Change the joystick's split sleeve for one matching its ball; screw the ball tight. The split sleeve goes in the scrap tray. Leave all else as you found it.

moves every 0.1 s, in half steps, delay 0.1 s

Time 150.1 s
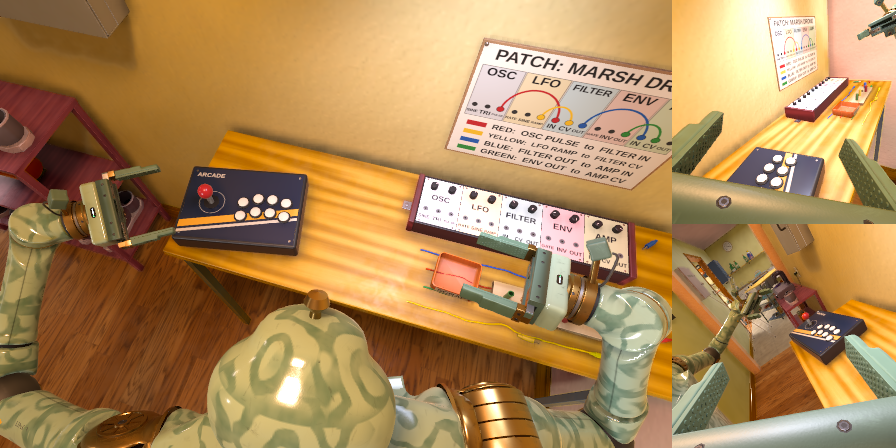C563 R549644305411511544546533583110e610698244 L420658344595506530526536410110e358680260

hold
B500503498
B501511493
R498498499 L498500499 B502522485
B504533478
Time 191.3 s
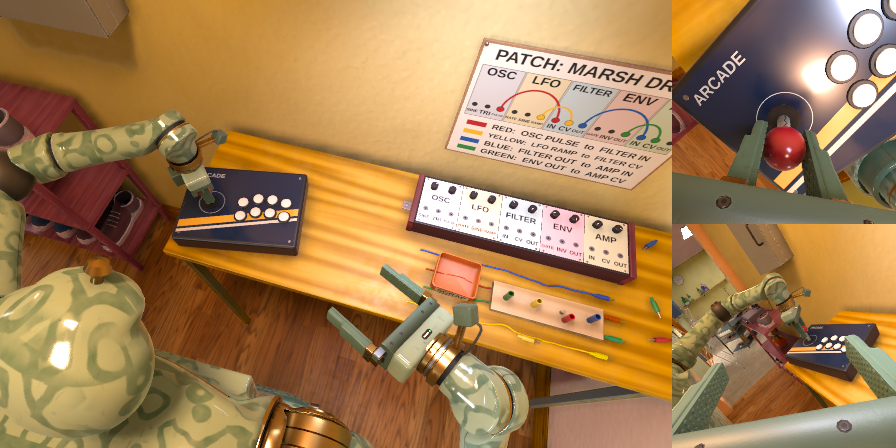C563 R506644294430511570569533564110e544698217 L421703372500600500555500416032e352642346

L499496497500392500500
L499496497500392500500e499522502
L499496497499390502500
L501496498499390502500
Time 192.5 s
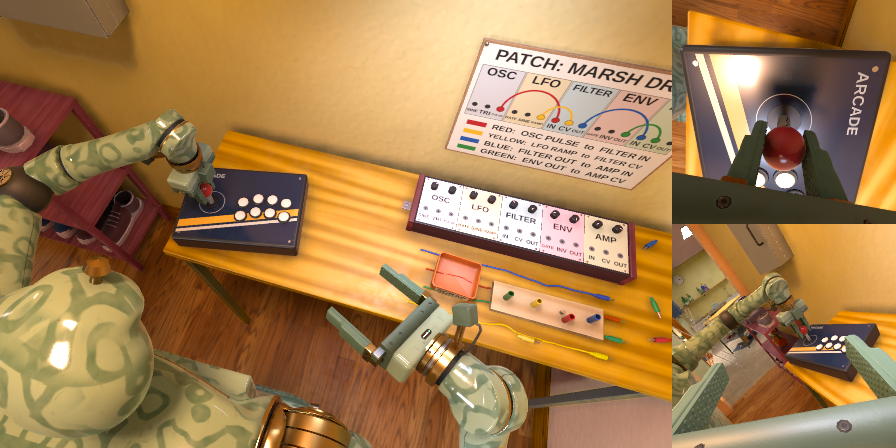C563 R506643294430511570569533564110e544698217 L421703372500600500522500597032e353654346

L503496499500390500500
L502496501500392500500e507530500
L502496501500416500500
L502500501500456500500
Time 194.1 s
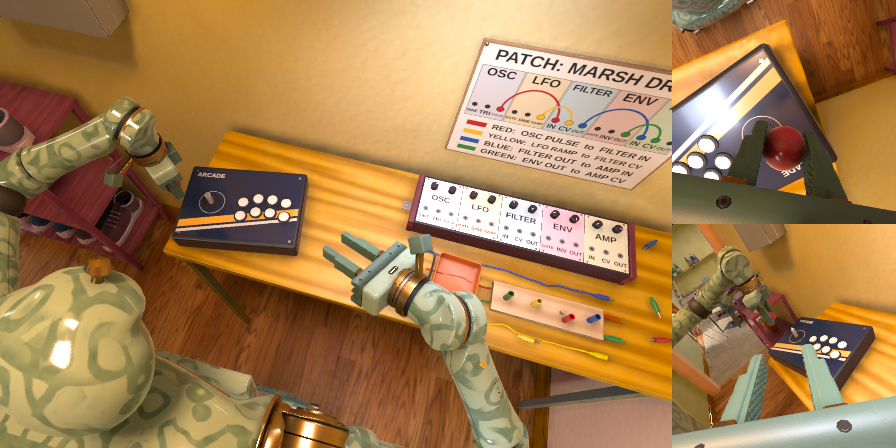C563 R496651319427524564569526568034e558680226 L405690368500600501439500579032e341654343

R475520543499500490500e521416531 L445494479
R481514533500500493500e508480542 L459494483
R481514533499498495500 L461492487
R471516534498496492500 L458494485
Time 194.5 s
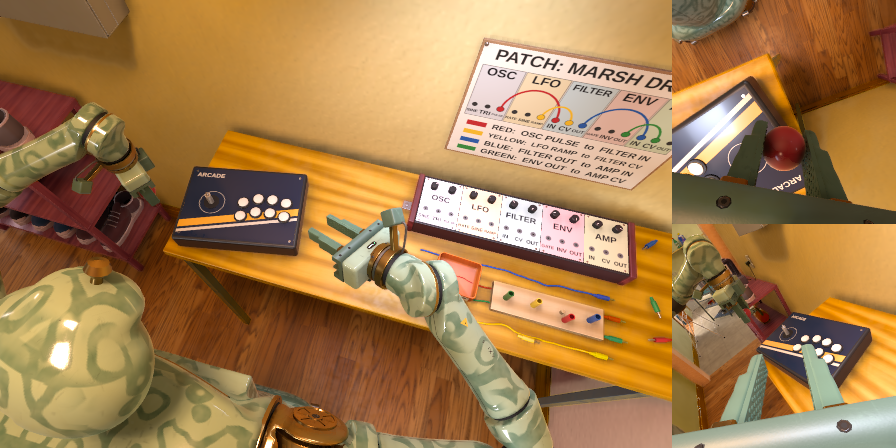C563 R489655329428531562569522569034e564665237 L393689363500600500439500580032e328653336

R452524546497496489500 L448494481
R434532559497494485500 L444492481
R421538560497494482500 L452494486
R418538554497494482500 L471496490
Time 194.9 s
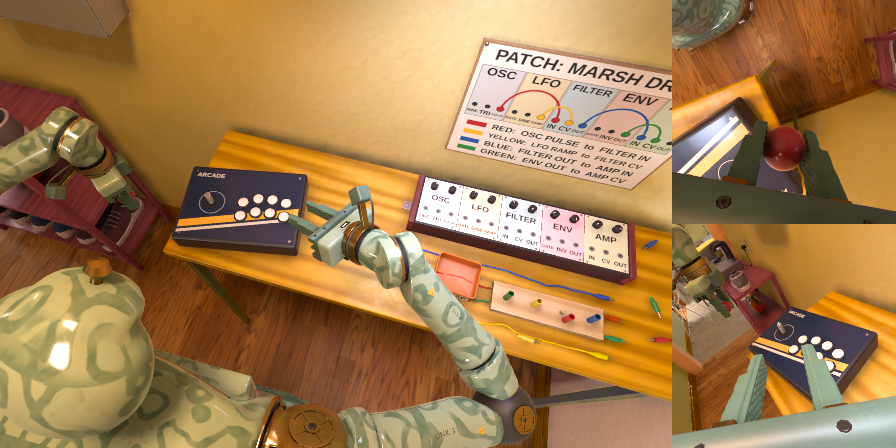C563 R479661339428538559568518571034e561672254 L384688360500600500439500580032e321652331

R416540548496494484500
R414540545496494484500
R412540544496494484500
R412540544496494484500
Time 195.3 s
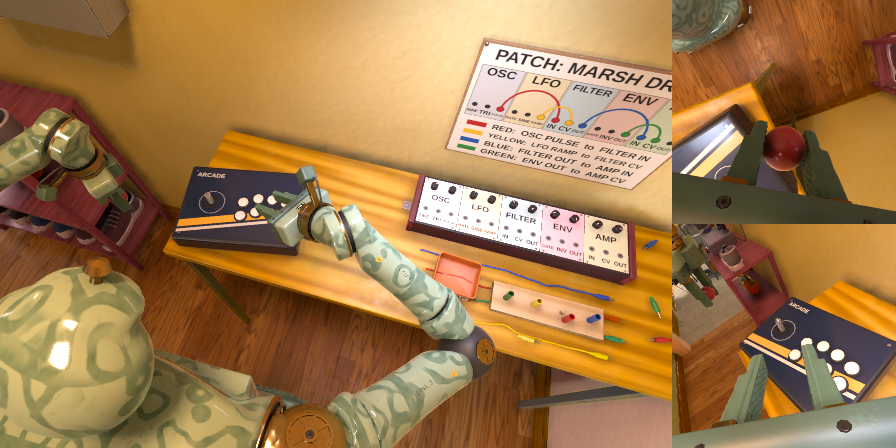C563 R461669349431548554566512574034e551676277 L381687359499600500439500580032e318652329

R415542543496492484500
R417544544496492484500
R422548543497494485500
R429554538497494485500
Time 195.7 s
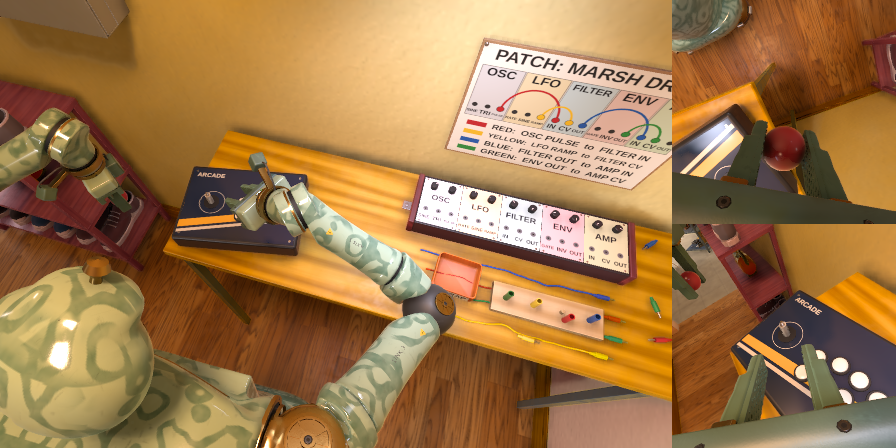C563 R443678359435558549563507577034e537675294 L381687359500600500439500580032e318652329

R438562535496494486500 L499498497
R448564534496496486500
R457564530498496487500
R465558524497496489500
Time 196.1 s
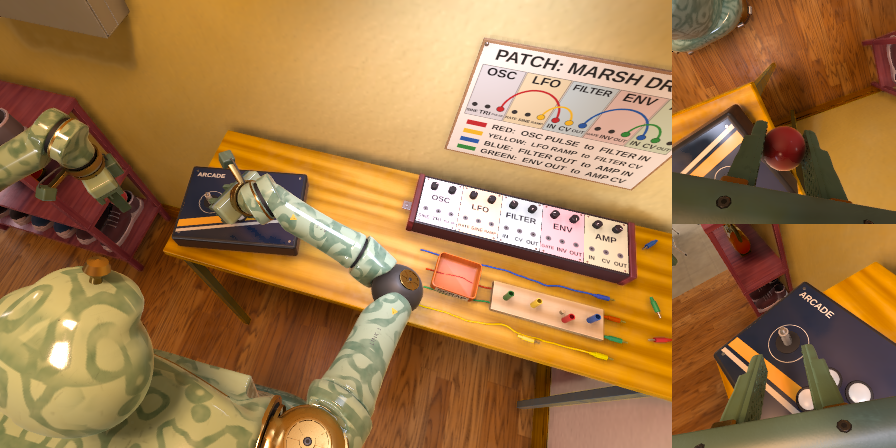C563 R430691366440566545561502579034e524676304 L381687359500600500439500580032e318652329

R477544516497496494500
R485526510
R494512503501500498500
hold
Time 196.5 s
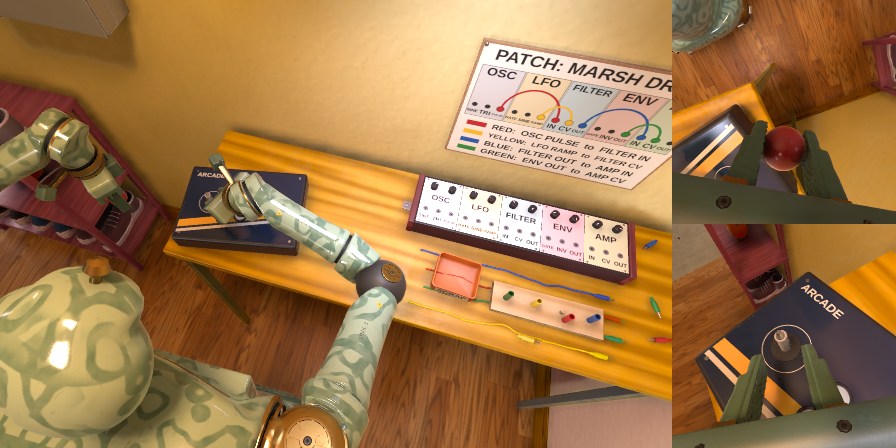C563 R426699370442569542559500581034e517677307 L381687359500600500439500580032e318652329

R501498498500500500500
hold
hold
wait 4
R495500501
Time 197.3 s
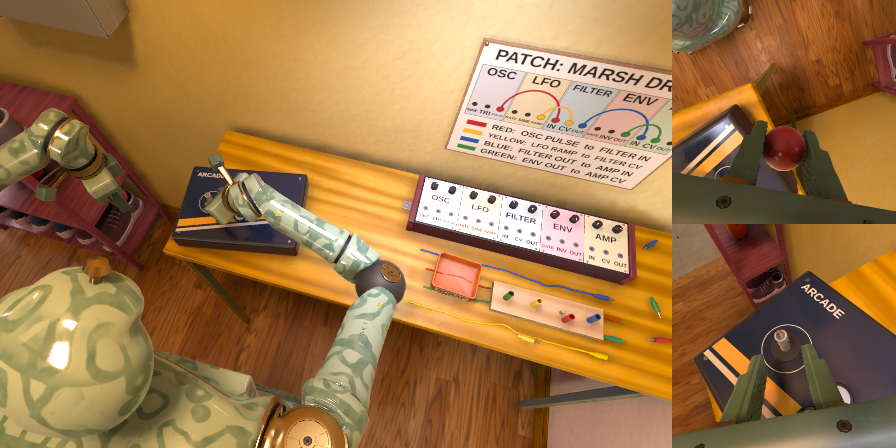C563 R426699370442569542559500581034e517678307 L381687359500600500439500580032e318652329

R487504506
R480512511
R477520516
R477524516
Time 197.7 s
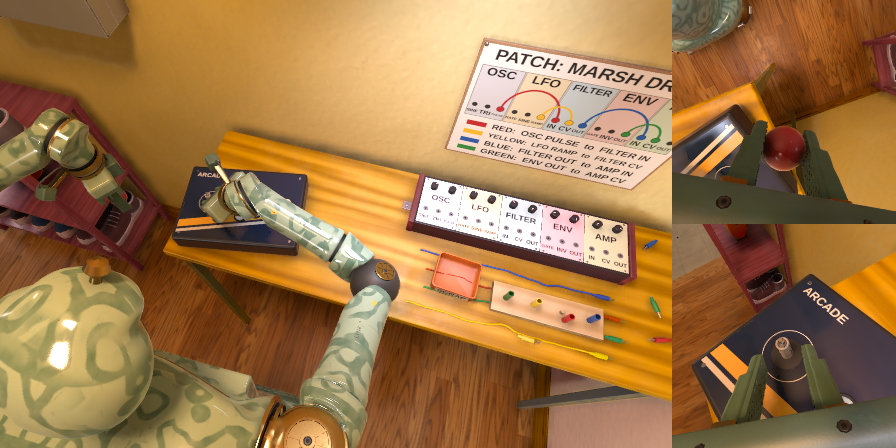C563 R423701371442569542559500581034e514678308 L381687359500600500439500580032e318652329

R478524515
R481520512
R486514508
hold
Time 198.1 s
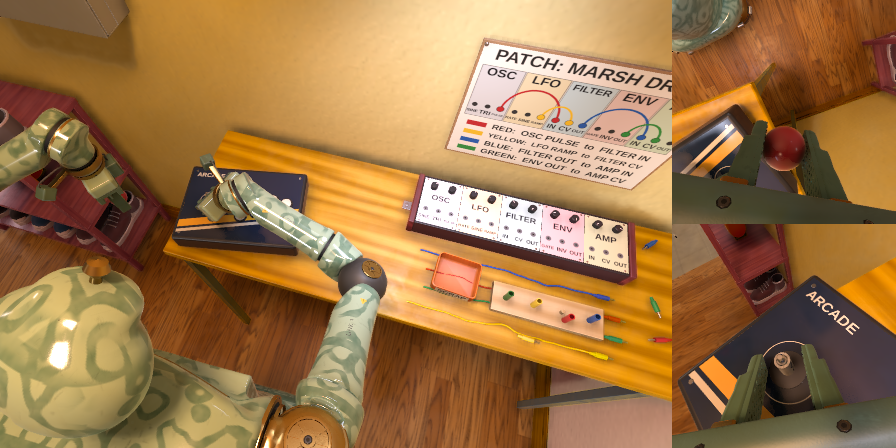C563 R418706375442570542559500581034e509680309 L381687359500600500439500580032e318652329

hold
hold
R500498500500500500476
hold
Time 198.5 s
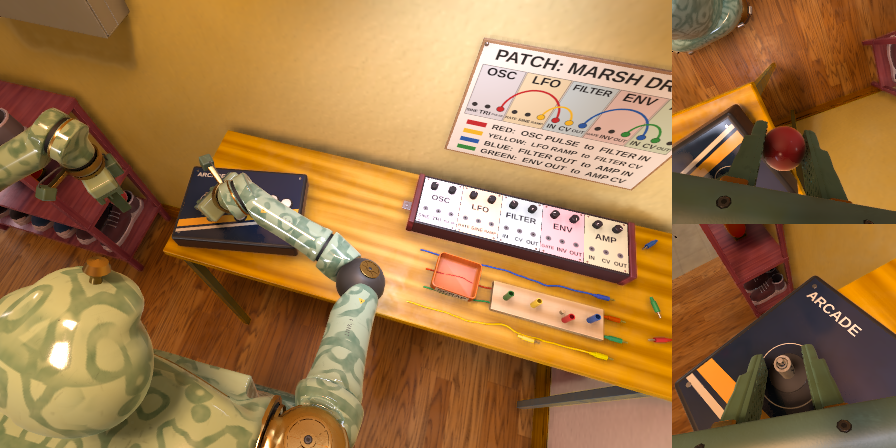C563 R418707375442570542559500581033e508680309 L381687359500600500439500580032e318652329

hold
hold
R501496498
R501490498500500500497
R501478498
